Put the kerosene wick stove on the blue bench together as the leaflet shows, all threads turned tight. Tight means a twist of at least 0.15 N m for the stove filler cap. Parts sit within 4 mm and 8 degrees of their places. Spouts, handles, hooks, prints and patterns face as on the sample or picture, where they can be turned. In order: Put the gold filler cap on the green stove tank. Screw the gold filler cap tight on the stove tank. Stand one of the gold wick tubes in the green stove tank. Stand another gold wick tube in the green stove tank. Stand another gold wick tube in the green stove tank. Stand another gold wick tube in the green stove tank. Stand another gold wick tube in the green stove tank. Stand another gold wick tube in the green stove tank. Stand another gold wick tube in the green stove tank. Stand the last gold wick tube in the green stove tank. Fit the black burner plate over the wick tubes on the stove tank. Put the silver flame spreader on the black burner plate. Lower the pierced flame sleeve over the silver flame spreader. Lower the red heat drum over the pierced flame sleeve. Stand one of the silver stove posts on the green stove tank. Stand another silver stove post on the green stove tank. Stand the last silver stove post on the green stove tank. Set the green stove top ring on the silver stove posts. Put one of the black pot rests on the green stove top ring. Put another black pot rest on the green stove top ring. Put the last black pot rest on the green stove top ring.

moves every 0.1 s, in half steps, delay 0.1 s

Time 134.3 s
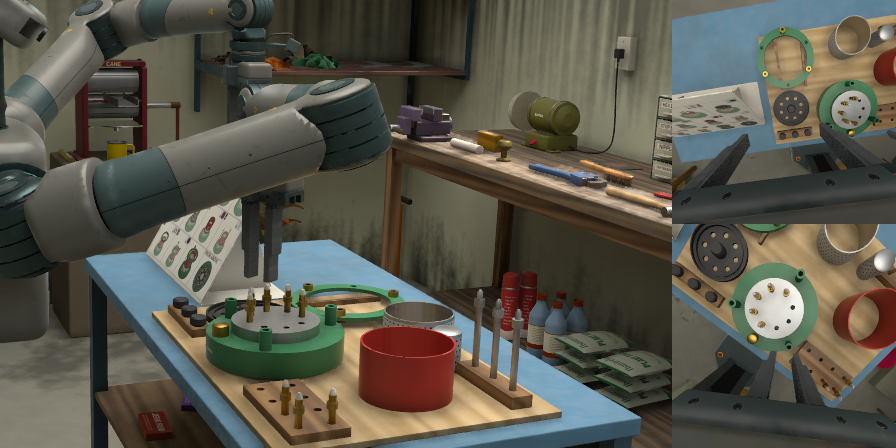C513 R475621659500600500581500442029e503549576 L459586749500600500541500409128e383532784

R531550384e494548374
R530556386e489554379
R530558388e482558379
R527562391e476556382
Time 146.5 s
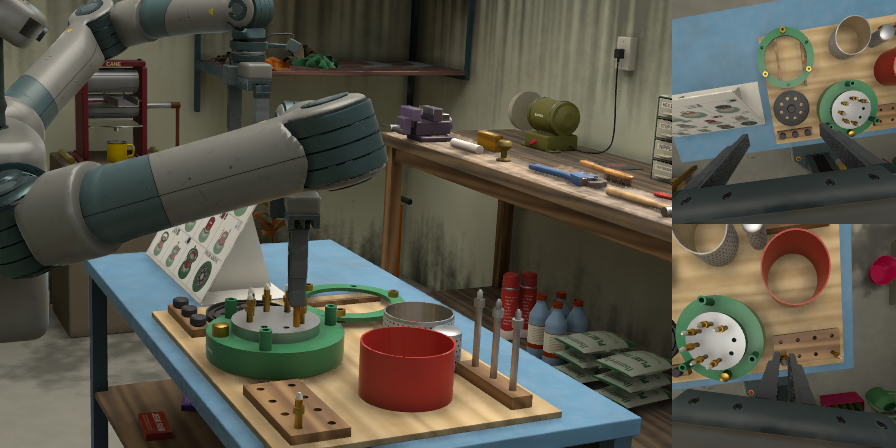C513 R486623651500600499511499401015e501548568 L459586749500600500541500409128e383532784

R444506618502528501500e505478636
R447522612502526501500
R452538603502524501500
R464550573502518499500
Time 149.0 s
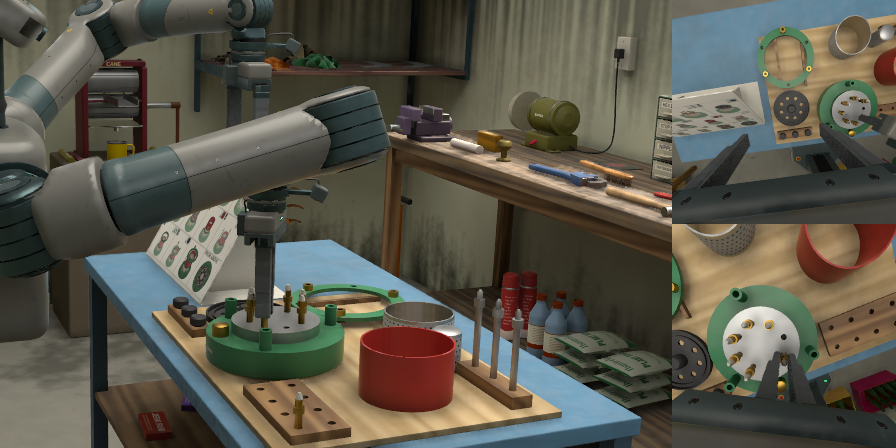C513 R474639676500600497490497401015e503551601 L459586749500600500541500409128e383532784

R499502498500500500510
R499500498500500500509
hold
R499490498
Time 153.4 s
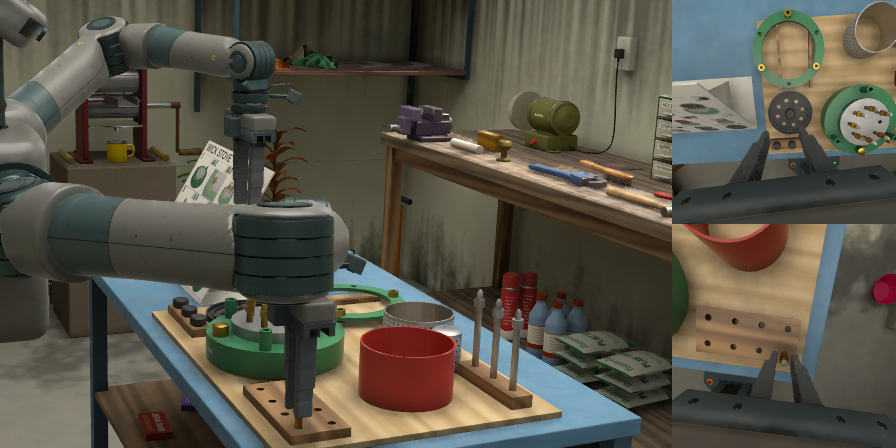C513 R491652607500600500541500409015e488573523 L460615746499600500551501414052e387542788

R498496499 L504630485499486498500e533554509
L504630485498486499500e535556507
R498494499 L504628486498486499500e538558506
R498490499 L502622486500486500500e538558504
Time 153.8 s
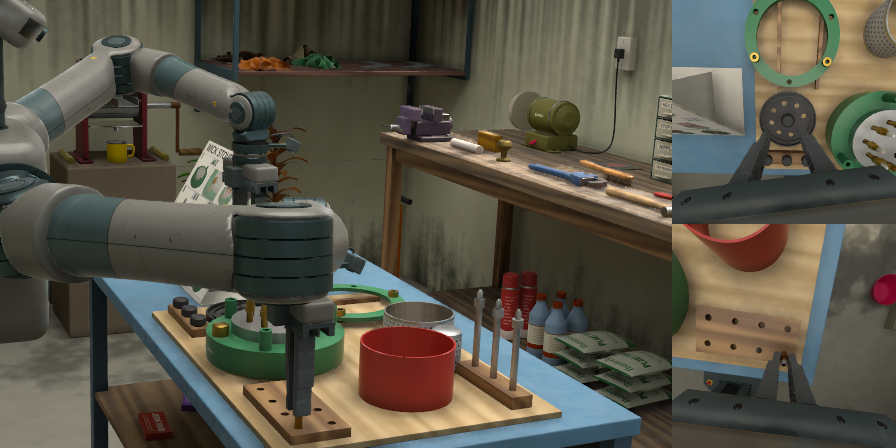C513 R491652607500600500541500409015e488573523 L461637743499600500558500419052e393552790

R498472501 L501604488501488498500e532552502
R497448505 L501580490501490498500e527540499
R494422521 L500548494
R493404542e518444542
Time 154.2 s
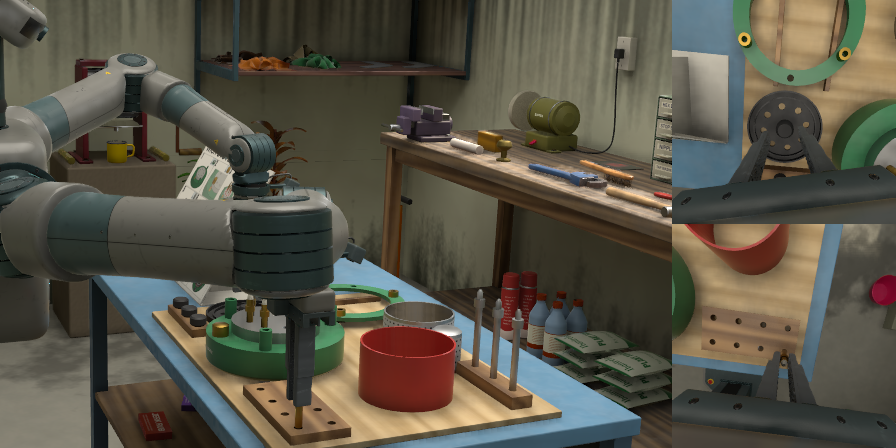C513 R491645608501600500541500409015e488570523 L462653741500600500563500422052e397559790

R490404570e533434571
R487414594e543430596
R483432609e548438614
R483444618e546446624
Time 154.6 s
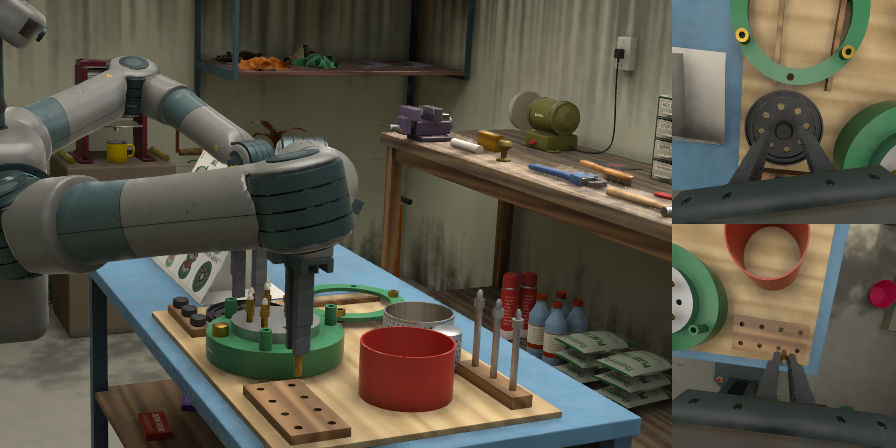C513 R490630622501600500541499409015e494558538 L462654741500600500563500422052e397559790

R482458621e540454629
R483466626e535460632
R483476628e530470634
R482484630e524474635
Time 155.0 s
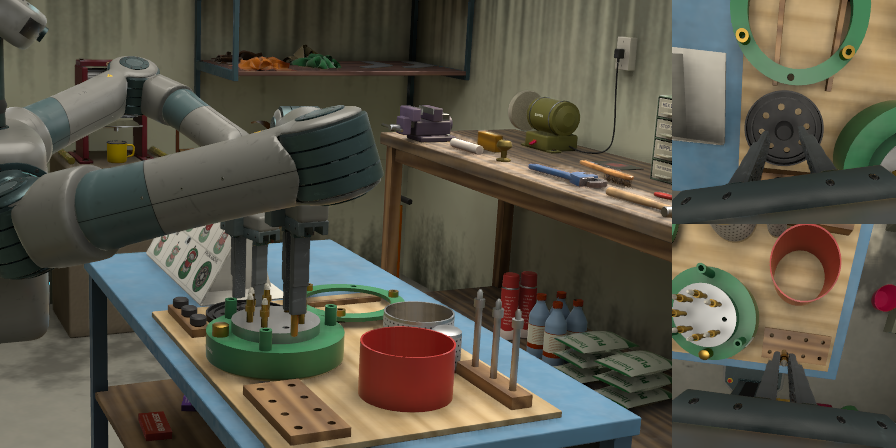C513 R487624646500600499541499409015e500550560 L462654742500600500563500422052e397559790

R480496629e518482635
R481504627
R482522621
R485536612
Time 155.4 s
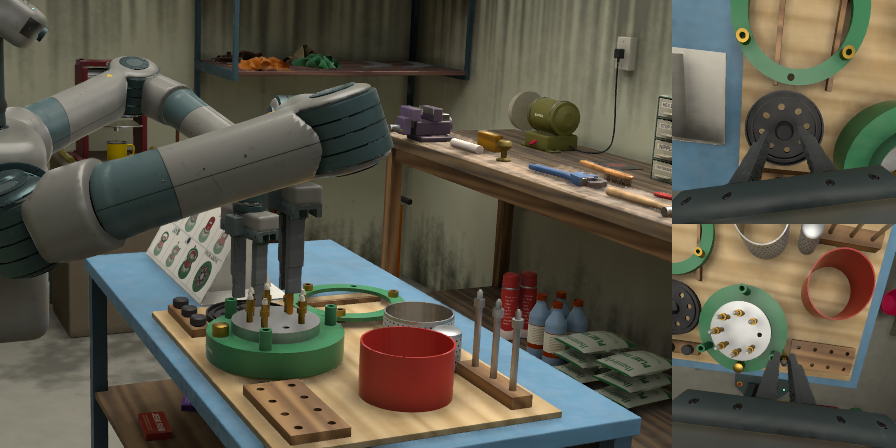C513 R484624665500600499541499409015e503548583 L462654742500600500563500422052e397559790

R489550582
R493552548e506528553
R497536520
R497518503
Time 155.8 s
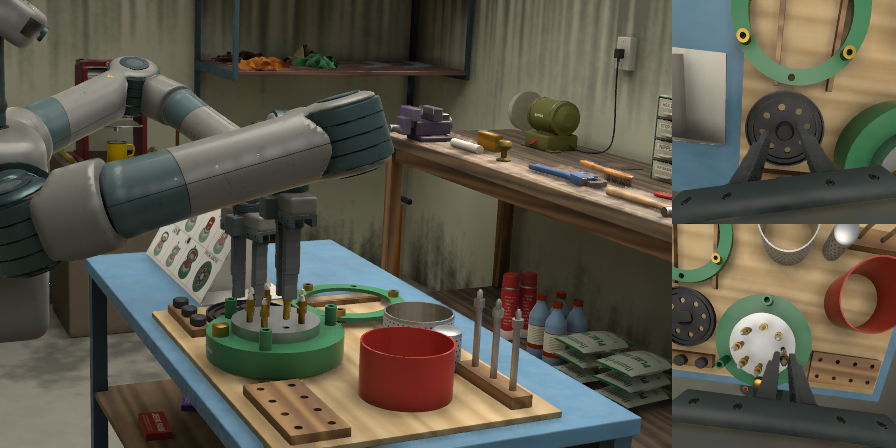C513 R483633677500600500541499409015e504552595 L462654742500600500563500422052e397559790

R499504498
hold
hold
hold
hold
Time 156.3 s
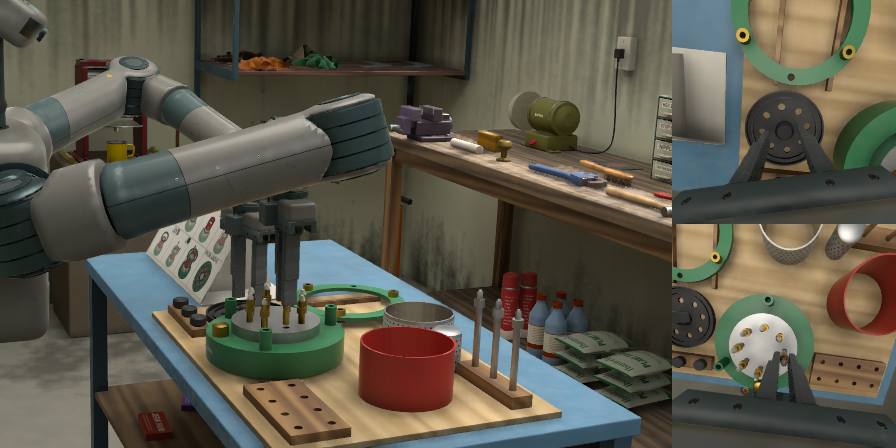C513 R483634677501600500541500409015e504552595 L462654742500600500563500422052e397559790

R499498496
L499496498
hold
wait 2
L499498498
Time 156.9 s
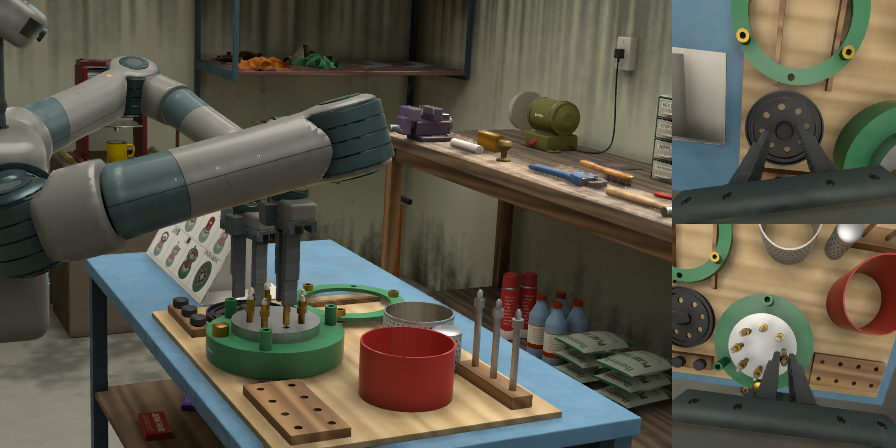C513 R483634676501600500541500409015e504552595 L462653742500600500563500422052e397559790

R501502498
R501506498
R501510498
R499510498
R499510498
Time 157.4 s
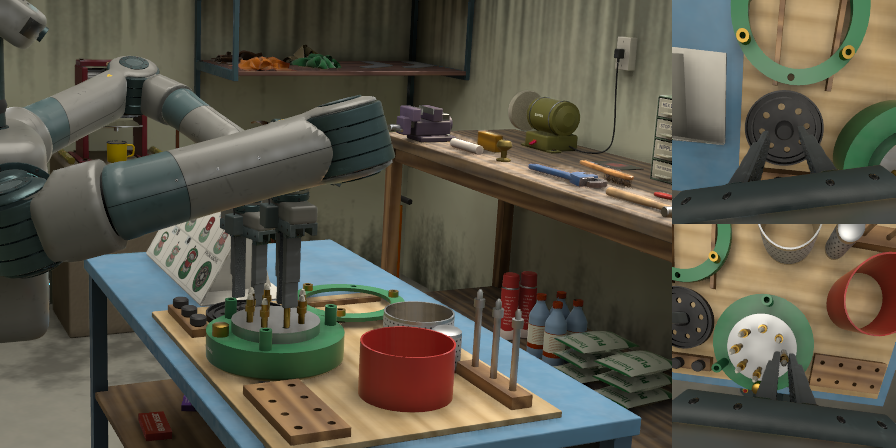C513 R483635676500600500541500409015e504553595 L462653742500600500563500422052e397559790

R498510499
R499512498
R499512498
R499512498
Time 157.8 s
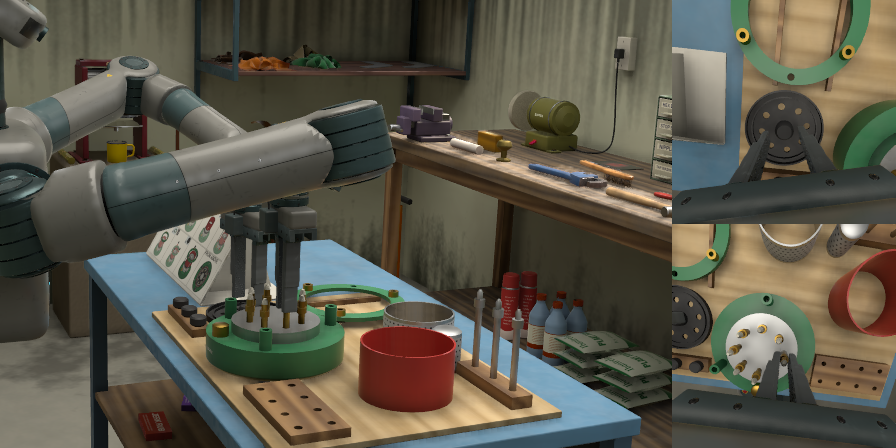C513 R483637676501600500541500409015e505555596 L462653742500600500563500422052e397559790

R499510498
R499510498
R499510498
hold
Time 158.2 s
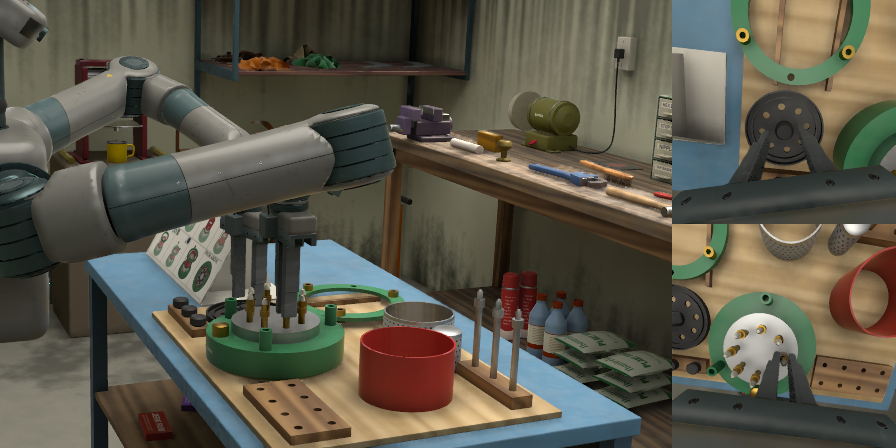C513 R483639676500600500541500409015e505556596 L462653742500600500563500422052e397559790

hold
hold
R501500498499500502510 L499512498
R501498498499500502508 L501524498
L501534498
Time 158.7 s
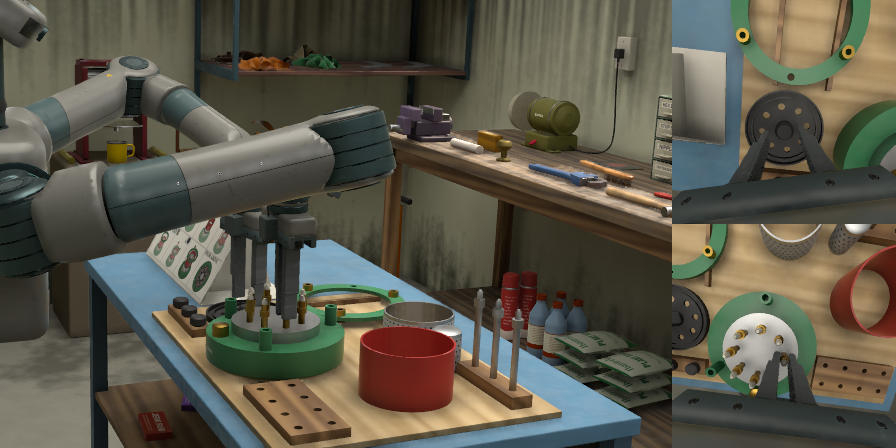C513 R483640676500600500541500409025e505556596 L462654741500600500563500422052e398560790

R499492498 L501530498
R499472498 L499520498
R499448498 L499512498500500500474
R508418500 L499504498
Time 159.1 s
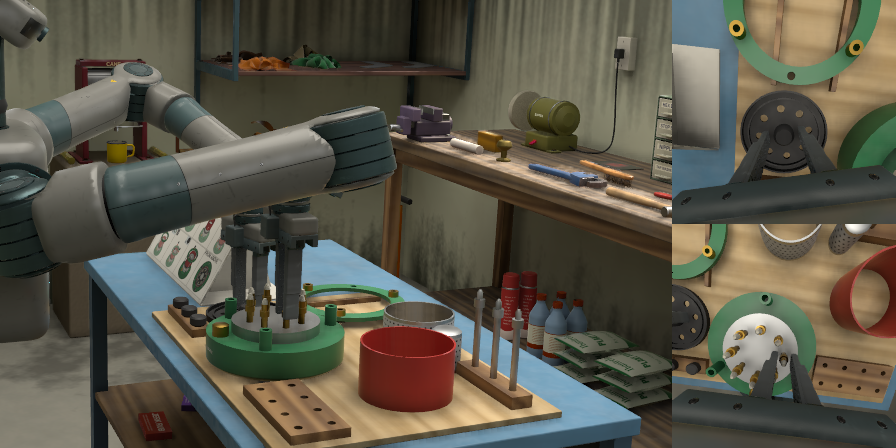C513 R483637676500600500541500409023e505555595 L462659741500600500563500422052e399562790

R520402501e485450488 L499498498
R549408503500504500500
R577430506 L498494499
R604466507500506500500
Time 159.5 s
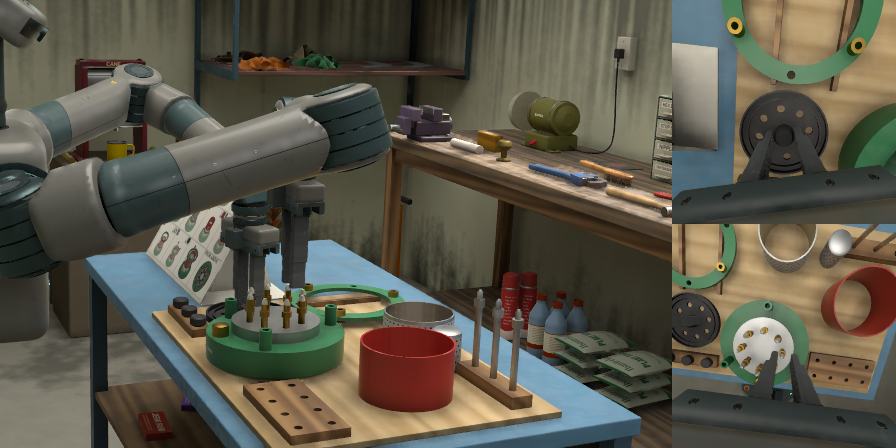C513 R488622677500600500540500408023e502547593 L462660741500600500563500422036e399563790

R620496507500506500540 L501490498
R624520508501508498540e511534511 L502470494
R624534508501508498536e511538520 L502442486
R620544507501508498500e510540523 L506412469500504500500
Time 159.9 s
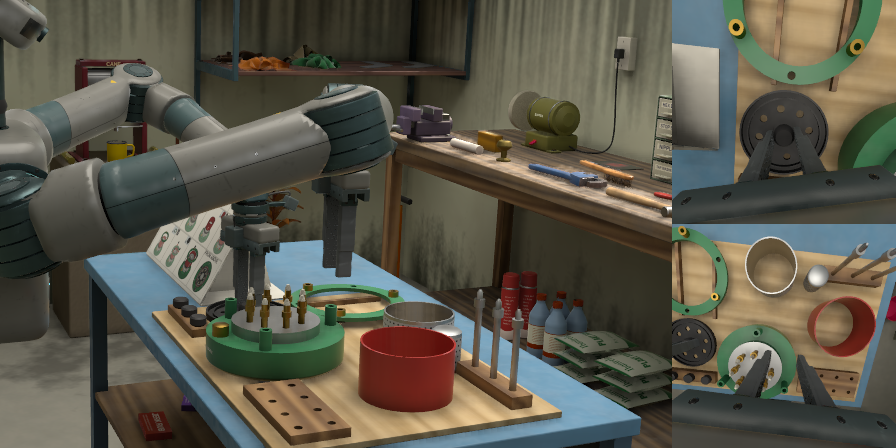C513 R508622679499600500537500407068e504552594 L462657741500600500563500422036e398560790

R618550509501506498500 L511394449500506500500
R618556509501506496500 L519388428500510500500e536434460
R616560508501506496500 L523392413500510500500e547432448
R612564507501506496500 L528400402500512500500e557436441
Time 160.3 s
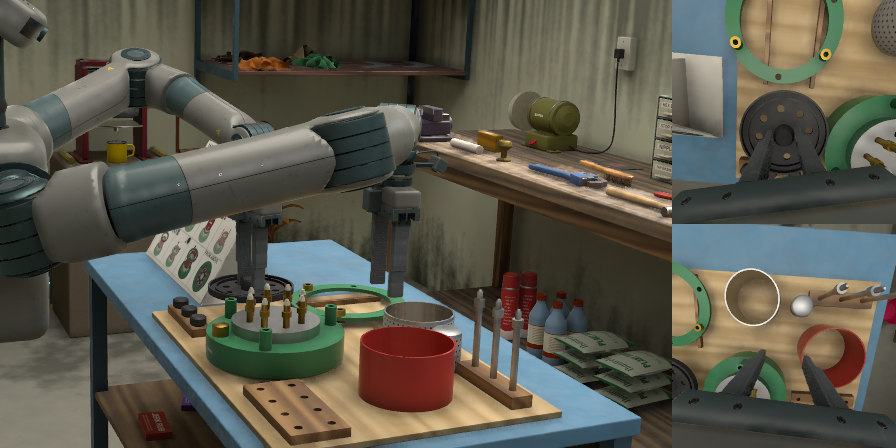C513 R529630681499600500533500406068e506560599 L465640733500600500560500420036e402550784

R606562505501506498500 L530410394500512500500e563444434
R590554505 L530420388500514500500e569452429
R567544505501504498500 L531430382500514500500e573458422
R538526504 L533444376500516500500e576466417
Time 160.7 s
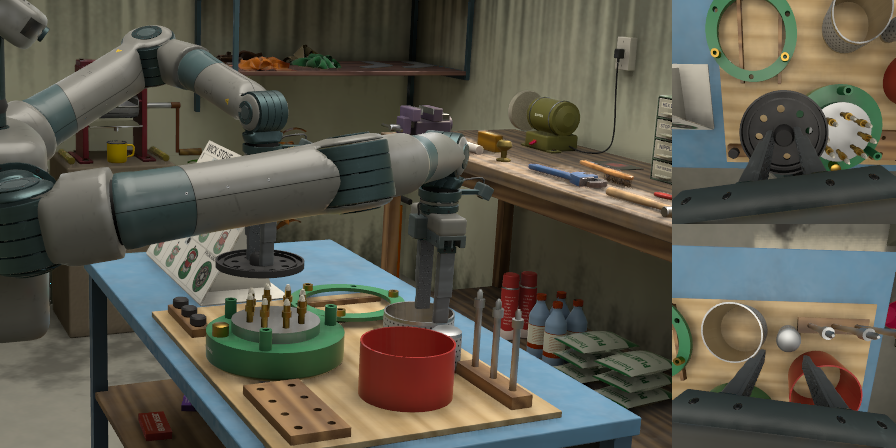C513 R546640682498600500530500405068e506568608 L470626715500600500554500416036e413540772

R516512500 L535460375500516500500e579474411
L532492380500514500500e578492415
L528520394498512499500e573510426
L520548427498508499500e558526451
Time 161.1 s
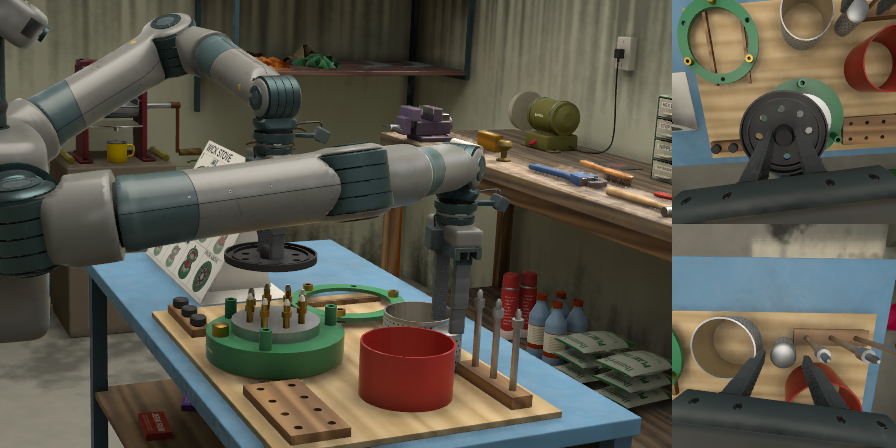C513 R550643682499600500529500404068e506569609 L477621692499600501546501411036e426537758

L511554459498506499500
L502542484
hold
hold
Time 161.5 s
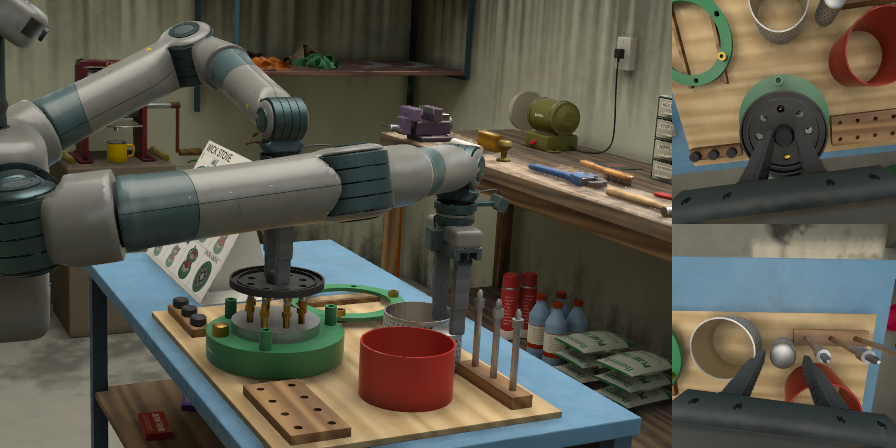C513 R550643682499600500529500404068e506569609 L478629687499600500543500410036e431540754

hold
hold
hold
hold
hold
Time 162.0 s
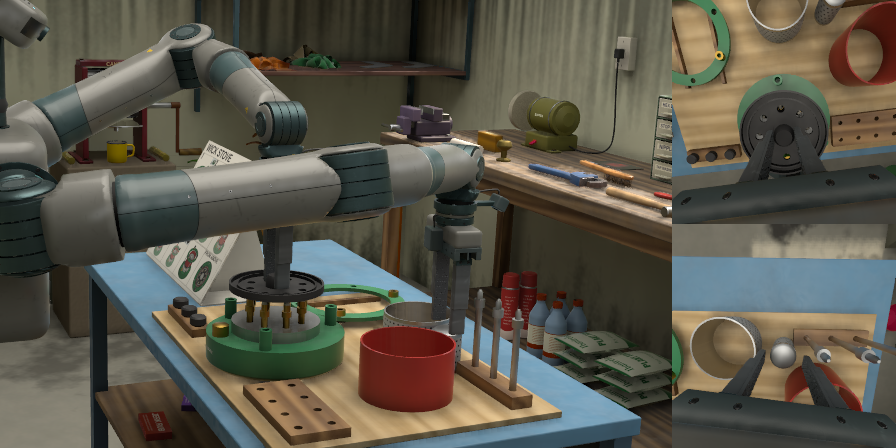C513 R550643682500600500529500404068e506569609 L478629687500600500543500410036e431541754

R495498503 L498498501
hold
hold
hold
hold
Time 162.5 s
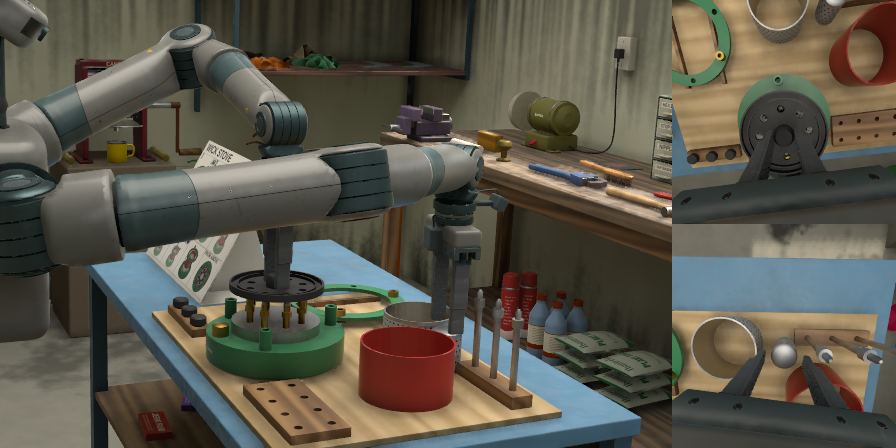C513 R550643682500600500529500404068e506569609 L478629687500600500543500410036e431541755

L496498499
L496502499
L496508499501500498500
L498510499
L498512499
L498510499
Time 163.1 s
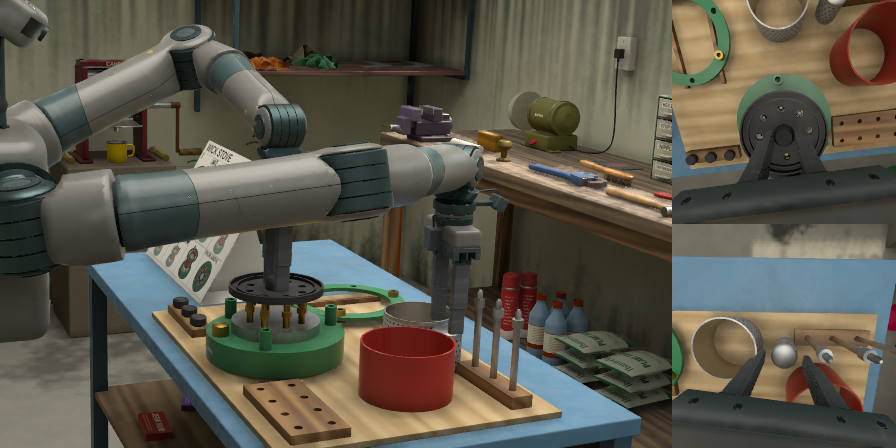C513 R550643682500600500529500404068e506569609 L478631687500600500543500410036e431541755

L498510499
L498510499
L498510499
L498510499
